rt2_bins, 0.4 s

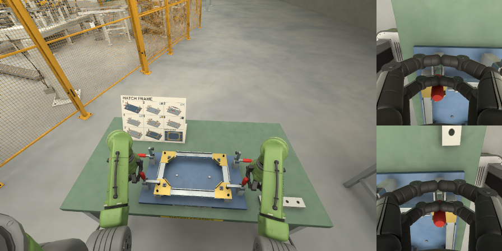R 450 -267 1000, 0 1 -100, -100 -1 0, 0, tips 18 -8 130, 18 5 130, -18 6 131, -18 -6 131. L 449 273 1000, 0 1 -100, 100 0 0, 0, tips 19 8 130, 18 -5 131, -18 -5 131, -18 7 131. Base. Camera 114 4 1678, 71 5 -70, 6 -100 0

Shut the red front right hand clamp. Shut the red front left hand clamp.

0 128 129 128 128 128 128 255 128 128 128 128 128 128 128 128 128 128 128 128 127 126 128 128 128 128 255 128 128 128 128 128 128 128 127 128 128 128 128 128 128 128
